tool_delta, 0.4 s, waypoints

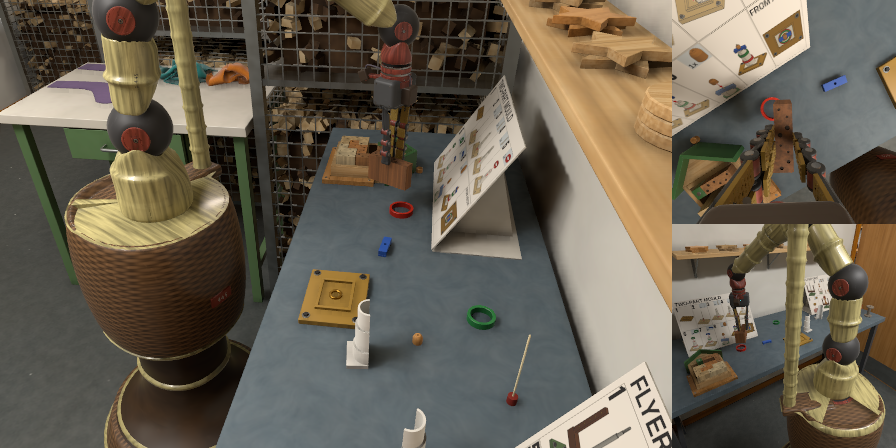R 122 537 1085, 0 100 -1, -62 -1 -78, 24. Base. Camera 701, 0 56 83, 100 1 0

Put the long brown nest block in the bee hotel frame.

R433435499501500551476 B500500500
